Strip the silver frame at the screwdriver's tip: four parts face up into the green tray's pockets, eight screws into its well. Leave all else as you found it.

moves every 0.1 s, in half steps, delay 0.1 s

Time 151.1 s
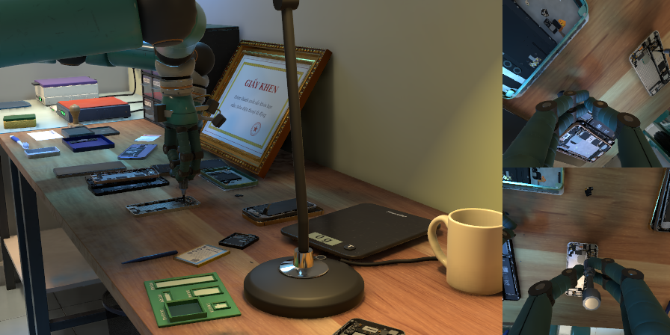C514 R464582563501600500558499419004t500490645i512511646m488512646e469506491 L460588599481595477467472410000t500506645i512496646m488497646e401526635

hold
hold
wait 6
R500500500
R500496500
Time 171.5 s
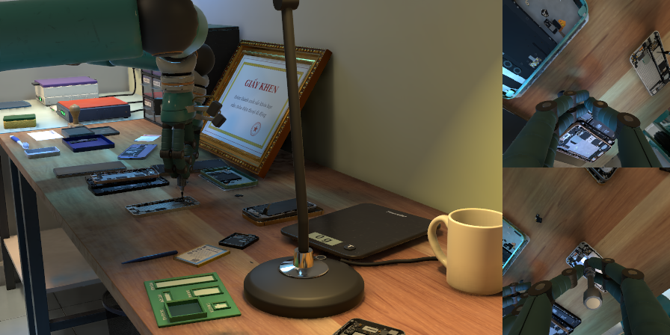C514 R465580562500600500467500406005t500490645i512511646m488512645e470509489 L460588599481595477466472410000t500506645i512496646m488497646e401526635

R502502498500598500500t500514494i500489496e500494498
R502500498500602500500t500516492i500488495m500485493
R500498498500604500500t500518491i500486494m500483492
R499500496500604500500t500519490
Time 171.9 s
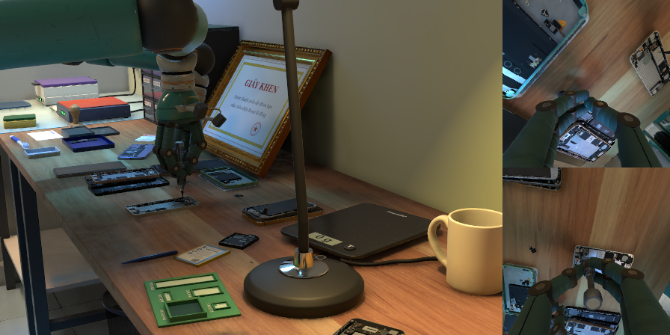C514 R465580562500600500413500451004t500490645i512511646m488512646e470509489 L460588599481595477466472410000t500506645i512496646m488497646e401526635

R500500498500602500500e500492498
R500500498500602500500i500486494
R498500498500602500500
R498500498500604500500
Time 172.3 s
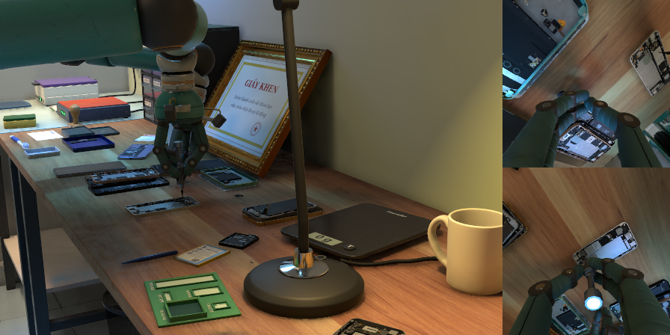C514 R465580561500600500403500524004t500490645i512511646m488512646e470508488 L460588599481595477467472410000t500506645i512496646m488497646e401526635

R498500498500604500500e500494498
R498500498502604500500
R498500500502602500500
R498500500500602500500e499490504
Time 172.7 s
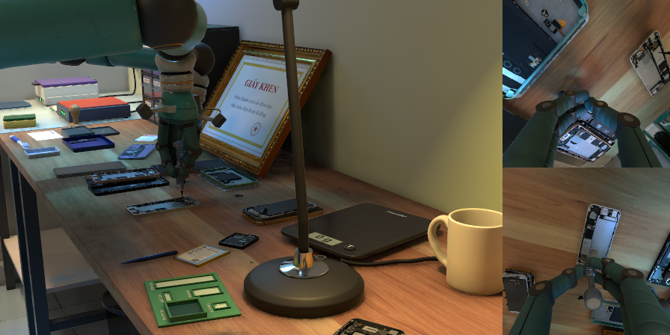C514 R464580561500600500447500584004t500490645i512511646m488512646e470507488 L460588599481595477467472410000t500506645i512496646m488497646e401526635

R498500502500602500500
R498498502500596500500
R498500500500562500500
R500500500500524500500
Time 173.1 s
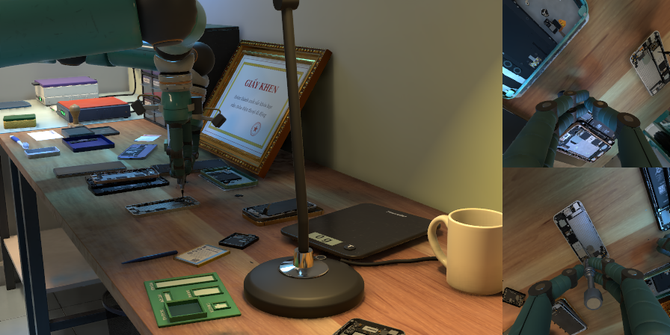C514 R464580561500600500514500599004t500490645i512511646m488512646e469506489 L460588599481595477467472410000t500506645i512496646m488497646e401526635

Rt500516492i500488495m500485493
Rt500513494i500491496m500487495
hold
hold
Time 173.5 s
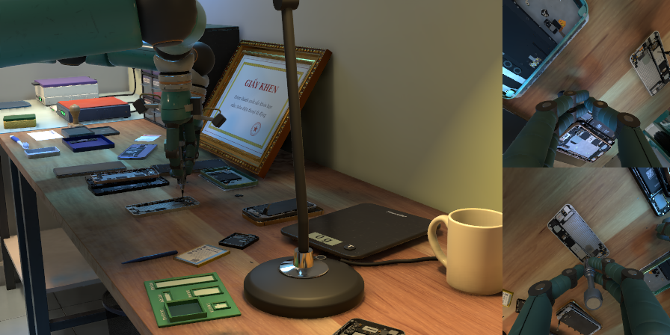C514 R464580561500600500518500598004t500490645i512511646m488512646e469506489 L460588599481595477467472410000t500506645i512496646m488497646e401526635

Ri500490496
hold
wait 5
R500500500500544500500
R498500500500586500500e499492504
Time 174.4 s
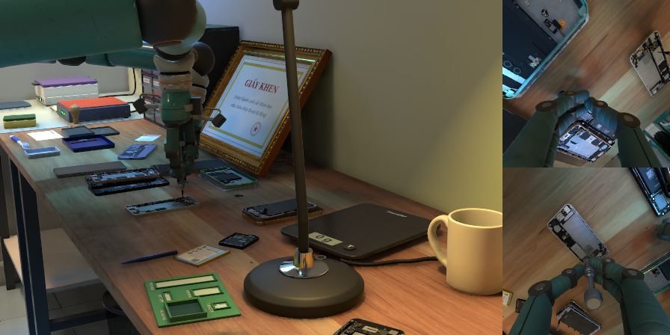C514 R464580561500600500529500596005t500490645i512511646m488512646e469506489 L460588599481595477466472410000t500506645i512496646m488497646e401526635

R498500502500604500500t500514494m500486494
R499498504502604500500t500516492i500488495m500485493
R498500502502606500500t500518491i500486494m500483492
R500500502500606500500t500519490e498490502
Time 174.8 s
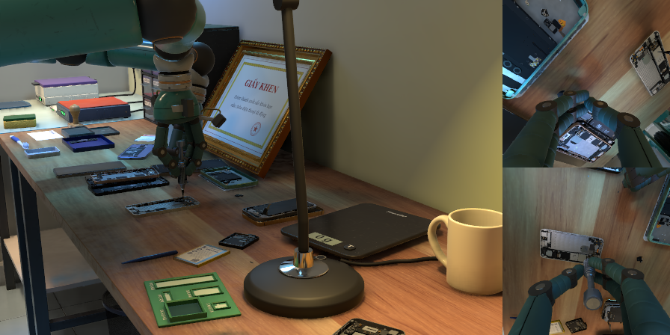C514 R463580562500600500588500548004t500490645i512511646m488512646e469505489 L460588599481595477466472410000t500506645i512496646m488497646e401526635

R500500502500606500500i500486494
R501498504500606500500
R500500502502606500500
R502500502502606500500e498490502
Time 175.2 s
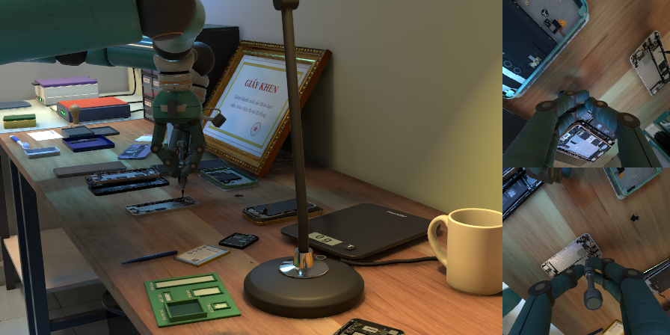C514 R463580562500600500596500472004t500490645i512511646m488512646e469504490 L460588599481595477467472410000t500506645i512496646m488497646e401526635

R502500502500604500500
R502500502500598500500
R502504500500562500500
R502508500500524500500
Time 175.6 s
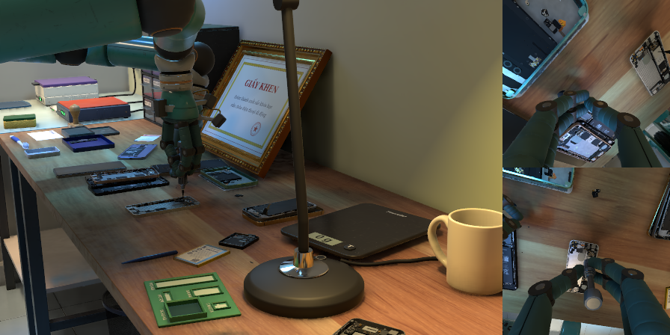C514 R464580563500600500560500420004t500490645i512511646m488512646e469503490 L460588599481595477467472410000t500506645i512496646m488497646e401526635

R500510500t500517492i500488495m500485493
R500510500t500513494i500491496m500487495
R500506500
R500504500
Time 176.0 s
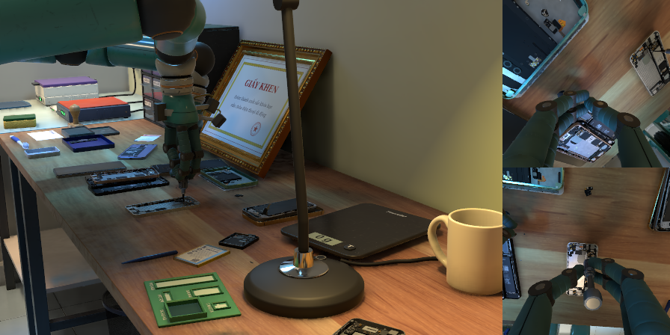C514 R464582563500600500558500419005t500490645i512511646m488512646e469504491 L460588599481595477466472410000t500506645i512496646m488497646e401526635

R500504500
R500504500
Rt500514493i500490496m500486494
Rt500516492i500488495m500485493
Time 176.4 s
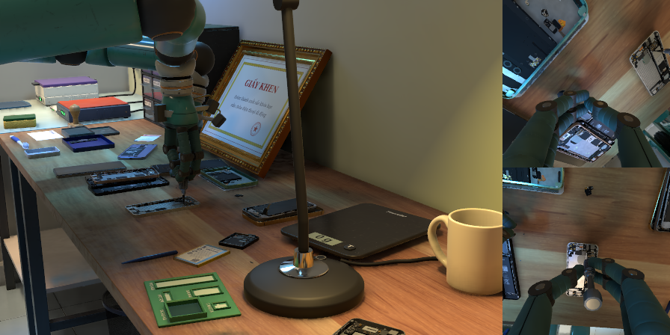C514 R464582563500600500559500419004t500490645i512511646m488512646e469504491 L460588599481595477466472410000t500506645i512496646m488497646e401526635

Rt500518491i500487495m500483493
Rt500519490i500486494m500483492
hold
hold
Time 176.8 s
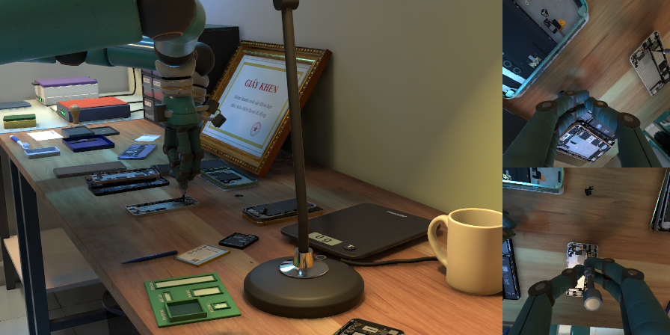C514 R464582563500600500559500419004t500490645i512511646m488512645e469504491 L460588599481595477467472410000t500506645i512496646m488497646e401526635

hold
hold
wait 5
R500498500
R500494500
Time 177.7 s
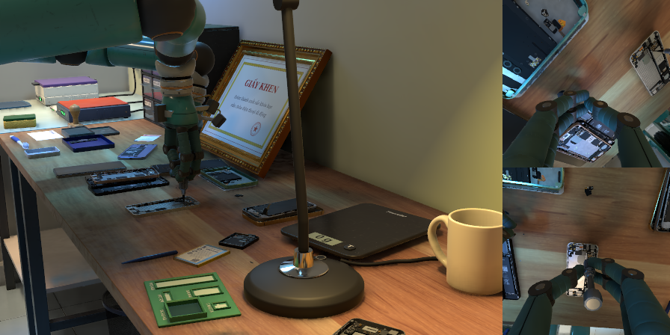C514 R464582563500600500559500419004t500490645i512511646m488512645e469504491 L460588599481595477466472410000t500506645i512496646m488497646e401526635

R500494500t500516492i500488495m500485493
Rt500513494i500491497m500488495
hold
hold
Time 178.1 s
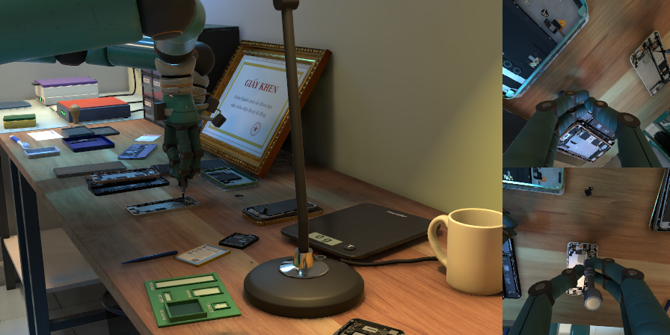C514 R464581563500600500559500419004t500490645i512511646m488512646e469504491 L460588599481595477466472410000t500506645i512496646m488497646e401526635

R500502498i500490496
hold
R500504500
R500504500
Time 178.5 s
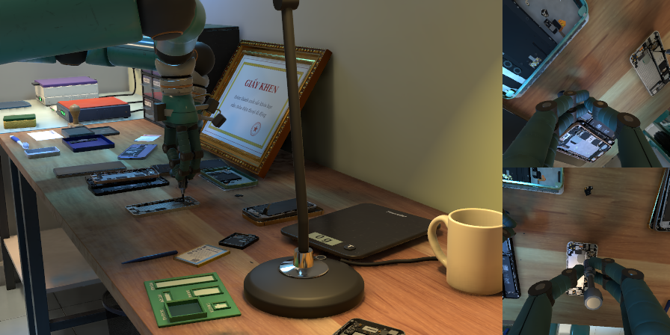C514 R464582562500600500559500419005t500490645i512511646m488512646e469504491 L460588599481595477466472410000t500506645i512496646m488497646e401526635

R498504500
R500504500
hold
R500504500t500514493m500487494
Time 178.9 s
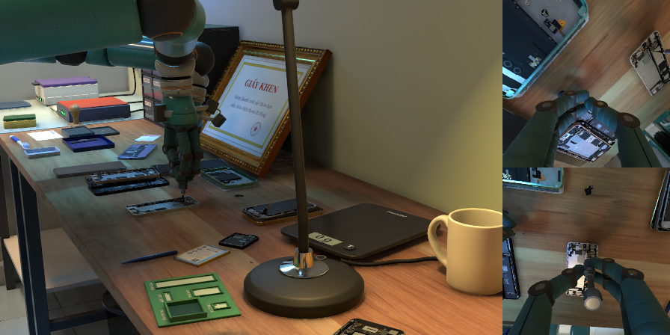C514 R464582563500600500559500419004t500490645i512511646m488512646e469504491 L460588599481595477466472410000t500506645i512496646m488497646e401526635

Rt500516492i500488495m500485493
Rt500518491i500486494m500484493
Rt500519490m500483492
hold
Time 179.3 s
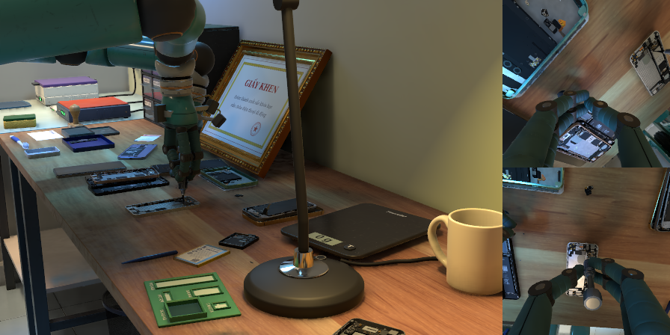C514 R464582563500600500559500419004t500490645i512511646m488512645e469504491 L460588599481595477467472410000t500506645i512496646m488497646e401526635

hold
hold
hold
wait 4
R500500500
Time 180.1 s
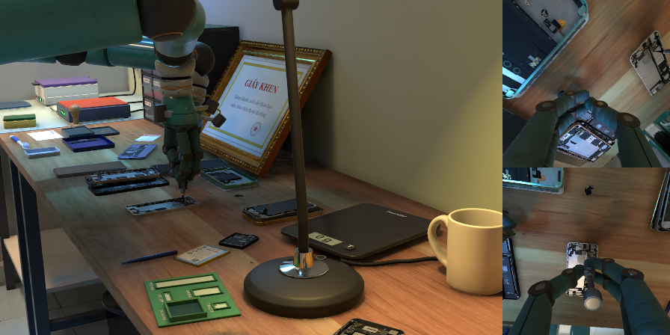C514 R464582563500600500559500419004t500490645i512511646m488512645e469504491 L460588599481595477466472410000t500506645i512496646m488497646e401526635

R500498500
R500496500
R500498500t500514494i500490496m500487495
Rt500513494i500491496m500488495
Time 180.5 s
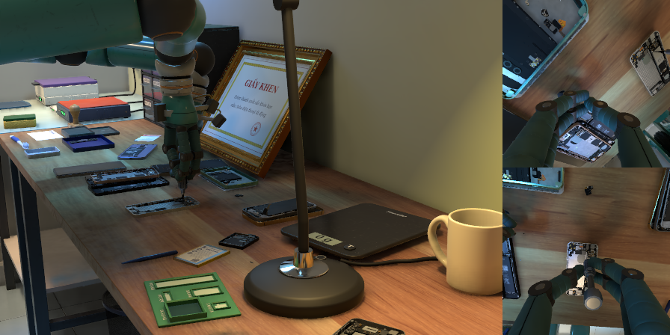C514 R464582563500600500559500419004t500490645i512511646m488512645e469504491 L460588599481595477467472410000t500506645i512496646m488497646e401526635

R500504500
hold
R500504500
hold
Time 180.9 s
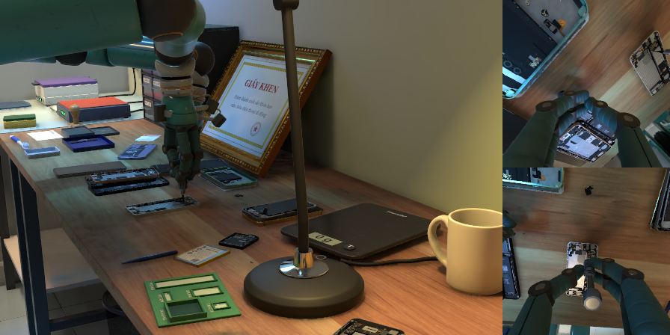C514 R464582563500600500559500419005t500490645i512511646m488512646e469504491 L460588599481595477466472410000t500506645i512496646m488497646e401526635

Rt500514493i500490496m500487494
Rt500517492i500488496m500485494
Rt500518491i500487495m500484493
Rt500519490i500486494m500483492
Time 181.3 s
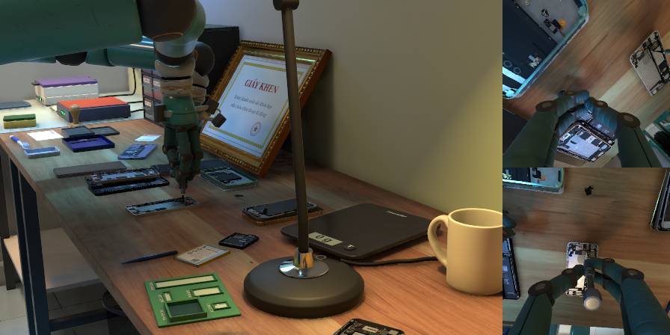C514 R464582563500600500559500419004t500490645i512511646m488512645e469504491 L460588599481595477467472410000t500506645i512496646m488497646e401526635

hold
hold
hold
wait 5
R500500500
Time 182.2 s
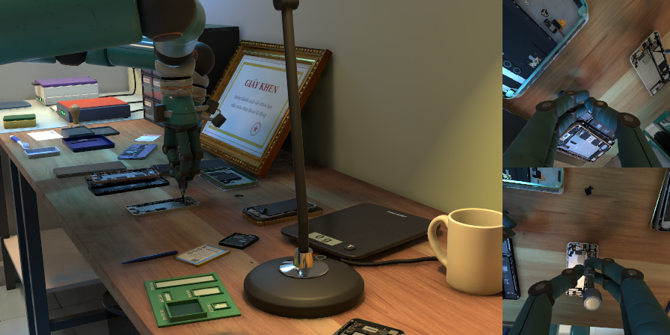C514 R464582563500600500559500419004t500490645i512511646m488512645e469504491 L460588599481595477466472410000t500506645i512496646m488497646e401526635

R500498500
Rt500517492i500488495m500485494
Rt500513494i500491496m500488495
hold
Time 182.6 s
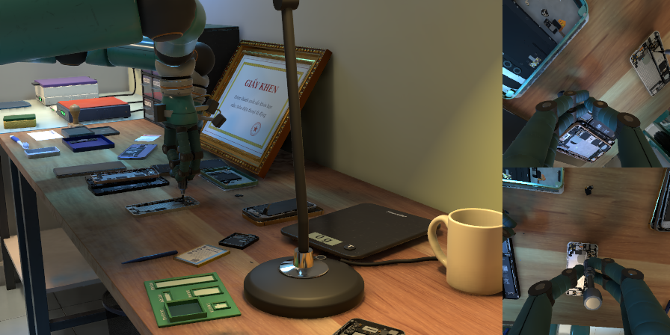C514 R464582563500600500559500419004t500490645i512511646m488512646e469504491 L460588599481595477466472410000t500506645i512496646m488497646e401526635

R500502500
R500504500
hold
R498504500t500515493i500490496m500487495
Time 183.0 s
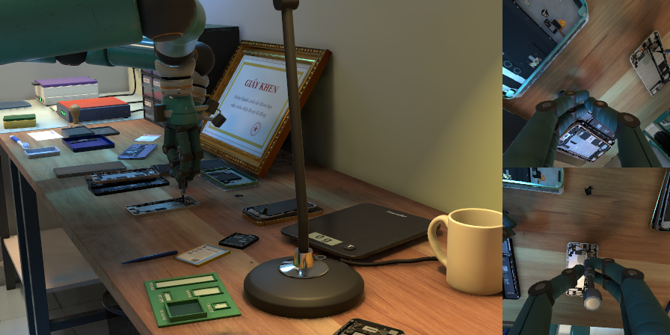C514 R464582563500600500559500419004t500490645i512511646m488512646e469504491 L460588599481595477466472410000t500506645i512496646m488497646e401526635

Rt500517492i500488495m500485494
R500504500t500518491i500487495m500484493
Rt500519490i500486494m500483493
hold
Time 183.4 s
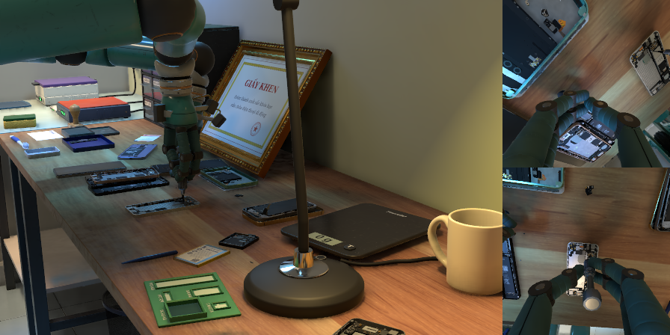C514 R464582563500600500559500419004t500490645i512511646m488512645e469504491 L460588599481595477467472410000t500506645i512496646m488497646e401526635

hold
hold
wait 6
R498504500500470500500e500500500
R498504498500438500500
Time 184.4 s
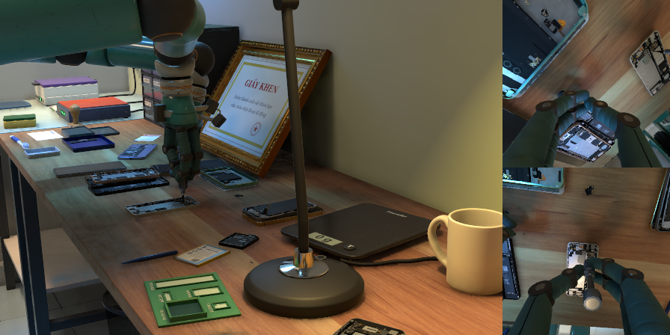C514 R464582563500600500560500420004t500490645i512511646m488512646e469504491 L460588599481595477466472410000t500506645i512496646m488497646e401526635

R498504498500416500500
R498504498498404500500e500500500
R497504496498396500500
R497504496500394500500
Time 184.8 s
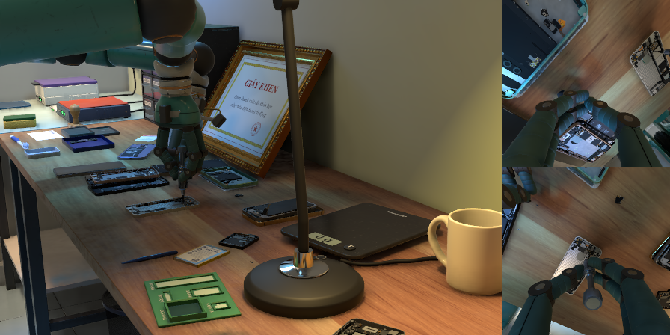C514 R463582563500600500593500462004t500490645i512511646m488512646e469505491 L460588599481595477467472410000t500506645i512496646m488497646e401526635

R499504496500396502500
R499504496498396500500e501506496
R499504496498396500500
R499504496498402500500e500502500
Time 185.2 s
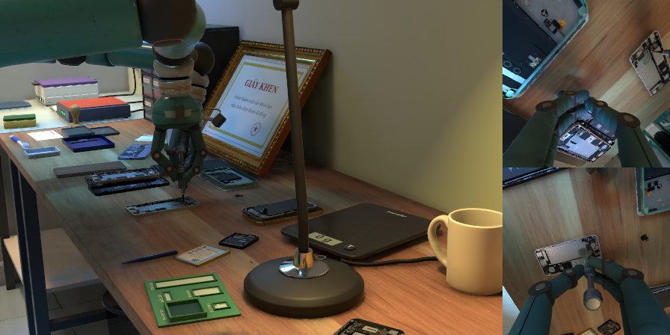C514 R463582562501600500589500545004t500490645i512511646m488512646e469506489 L460588599481595477466472410000t500506645i512496646m488497646e401526635

R500504498500438500500
R500504498500476500500
hold
hold
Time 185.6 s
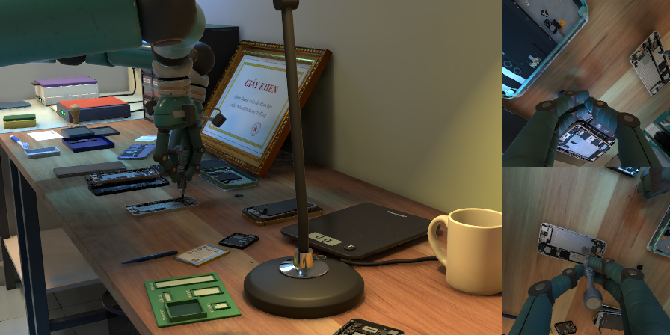C514 R463582562501600500567500575004t500490645i512511646m488512646e469506489 L460588599481595477466472410000t500506645i512496646m488497646e401526635

hold
hold
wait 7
R502504498498470500500
R502504498498438500500
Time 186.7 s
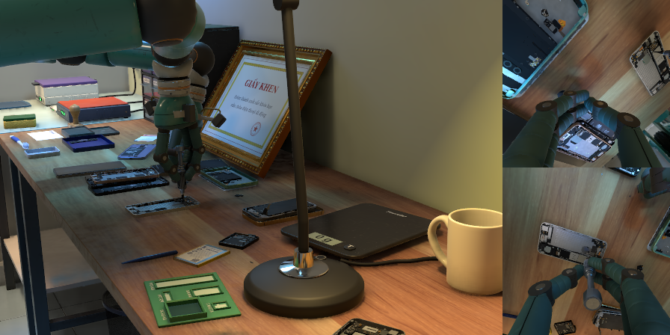C514 R463582561501600500560500580004t500490645i512511646m488512646e469506489 L460588599481595477466472410000t500506645i512496646m488497646e401526635

R502504498500414502500e501506496
R502504498500402502500
R504504497498396500500
R504504497498396498500e500502500
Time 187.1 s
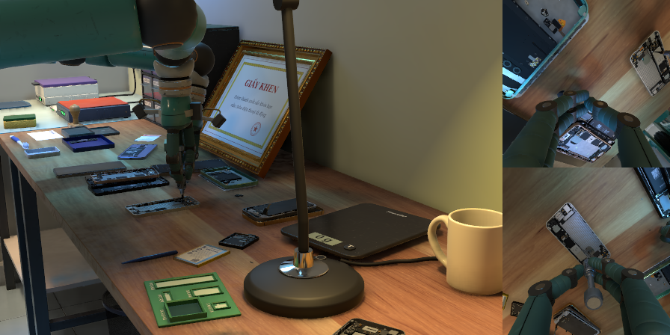C514 R464582561500600500497500600004t500490645i512511646m488512646e470508488 L460588599481595477467472410000t500506645i512496646m488497646e401526635

R504504499498396500500
R504504499498394500500
R502504500500394500500e500504502
R502504500500402500500
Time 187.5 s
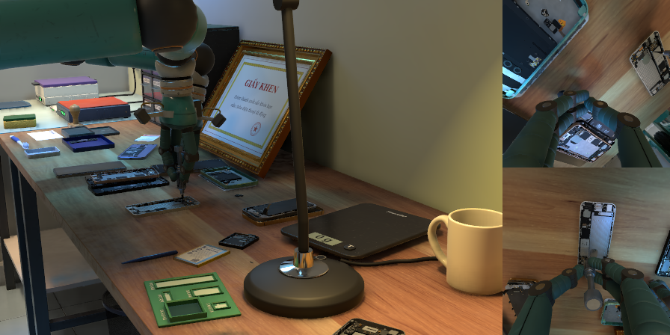C514 R464582561500600500435500576004t500490645i512511646m488512646e470508489 L460588599481595477466472410000t500506645i512496646m488497646e401526635

R502504500498438500500
hold
R500504500500496500500
hold
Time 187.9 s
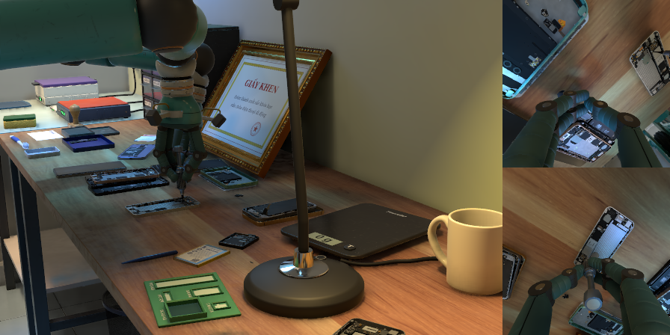C514 R464582561500600500412500548004t500490645i512511646m488512646e470508489 L460588599481595477466472410000t500506645i512496646m488497646e401526635

R500504498
hold
hold
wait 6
R500504500498470500500
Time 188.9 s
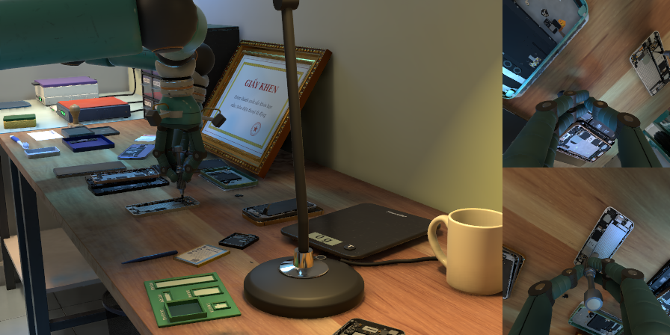C514 R464582561501600500412500547004t500490645i512511646m488512646e470508488 L460588599481595477466472410000t500506645i512496646m488497646e401526635

R500504500498440500500
R502504502500418500500e500500500
R502504502500404500500
R500504502498398500500
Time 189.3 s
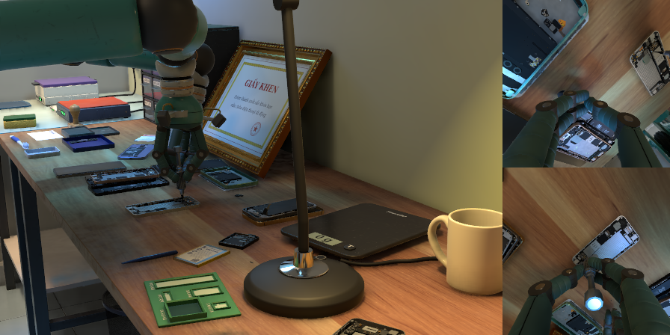C514 R465582562500600500401500512004t500490645i512511646m488512646e470509489 L460588599481595477467472410000t500506645i512496646m488497646e401526635

R498504502498396500500e500506502
R498504502498396500500
R498504502500396500500e500502500
R498504502500396500500
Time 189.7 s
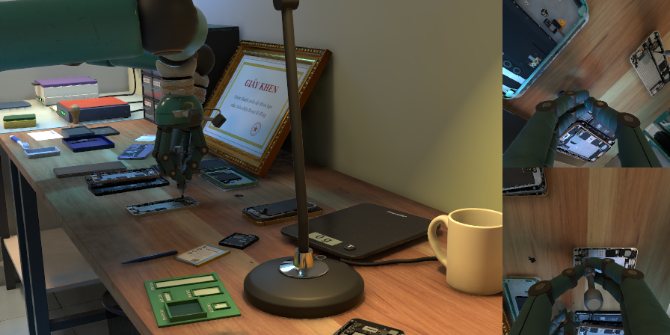C514 R465582562500600500425500434004t500490645i512511646m488512646e470509489 L460588599481595477466472410000t500506645i512496646m488497646e401526635

R500504500498402500500
R500504500498438500500
hold
R500504500500496500500
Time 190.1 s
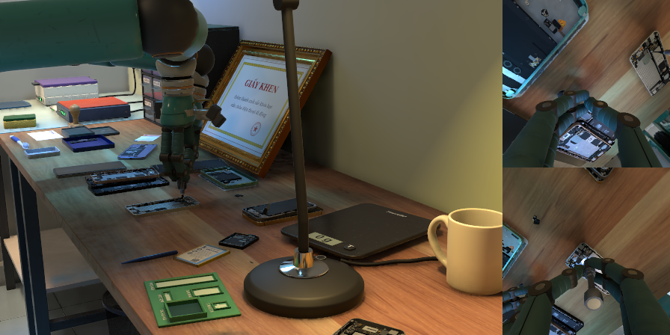C514 R464582563500600500471500404004t500490645i512511646m488512646e470510489 L460588599481595477466472410000t500506645i512496646m488497646e401526635

hold
hold
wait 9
R500502500
R500500500
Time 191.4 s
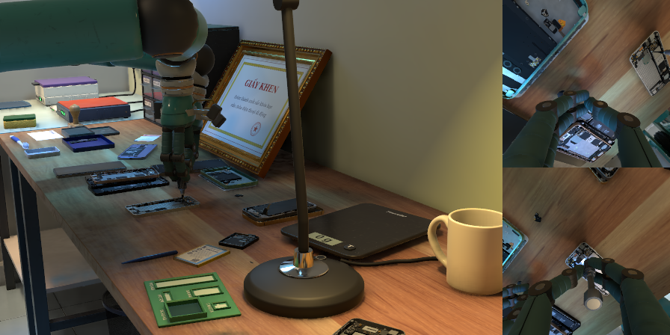C514 R464582563500600500472500404004t500490645i512511646m488512646e470510489 L460588599481595477466472410000t500506645i512496646m488497646e401526635

R500498500
R500496500t500517492i500488496m500485493
R500492500t500513494i500491497m500487495
R500490500
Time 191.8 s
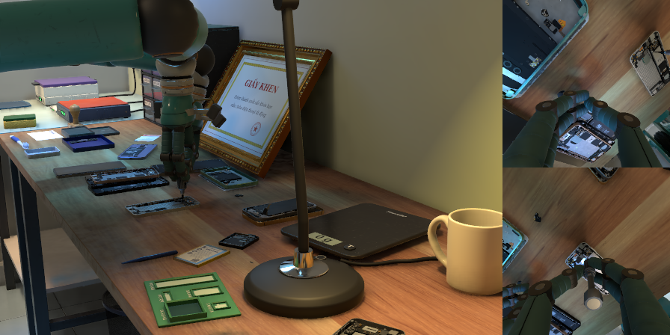C514 R464582563500600500472500404004t500490645i512511646m488512646e470510489 L460588599481595477467472410000t500506645i512496646m488497646e401526635

R500490500500506500500e499488496
R500492498500542500500e499488496
R502496498500580500500e500492498
R502500498500600500500
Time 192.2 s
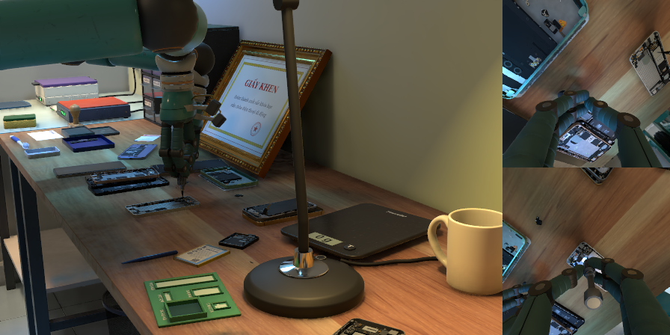C514 R464580562500600500460500408005t500490645i512511646m488512646e470508489 L460588599481595477466472410000t500506645i512496646m488497646e401526635

R502500498500602500500t500516492i500489495m500486493
R500500498502602500500t500518491i500488494m500484492e499494496
R500500498502602500500t500519490i500486494m500483492
R500500498500604500500
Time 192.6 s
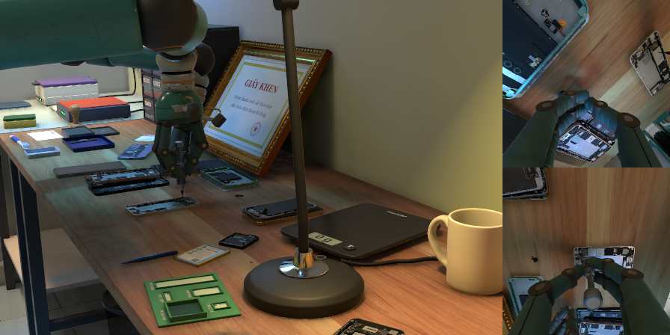C514 R465580562500600500405500468004t500490645i512511646m488511645e469507489 L460588599481595477466472410000t500506645i512496646m488497646e401526635

R499502496500602502500e500496500
R498500498502602500500
R498498498500602500500
R498500498500604500500e500496498
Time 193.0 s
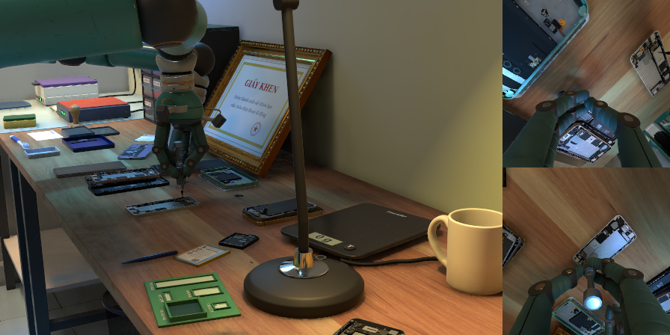C514 R464580561500600500406500533004t500490645i512511646m488511645e469507488 L460589599481595477467472410000t500506645i512496646m488497646e401526635

R498500498500604500500
R498500498500602500500e498488502
R498500500500602500500
R498498500502602500500
